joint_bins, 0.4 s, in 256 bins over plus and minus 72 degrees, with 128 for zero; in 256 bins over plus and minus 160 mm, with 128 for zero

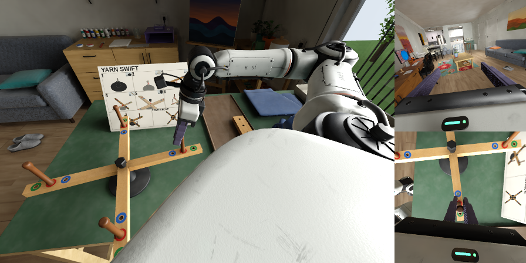R joints 101 88 -98 129 -89 75 3, 380 -325 157, 23 18 -96, 61 -79 0, 18. L joints -42 19 134 102 -67 89 -40, 2 657 388, 90 42 -7, 42 -91 0, 128. Torso joints 346. Base. Head -55 44. Camera 117 -67 539, 41 -59 -69, -82 -57 0

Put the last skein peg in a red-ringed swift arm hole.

128 128 128 128 128 128 128 72 128 128 128 128 128 128 128 255 128 128 128 128 128 128
